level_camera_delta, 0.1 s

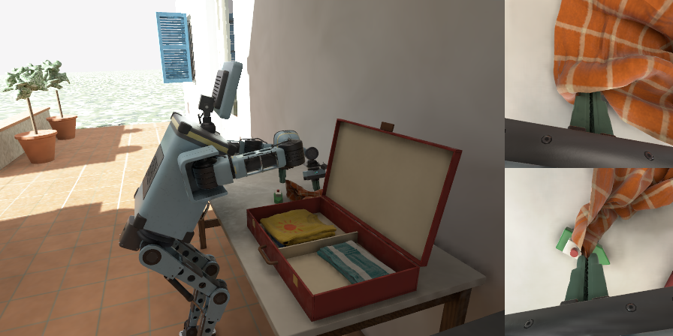R 134 571 1526, 1 100 0, 65 -1 -76, 2. L 322 664 1579, 12 95 -30, -95 2 -32, 2. Base. Camera 1480, -1 31 95, 100 3 0

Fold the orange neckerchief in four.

R501501500500500500499 L500505501500500500498 B500500500
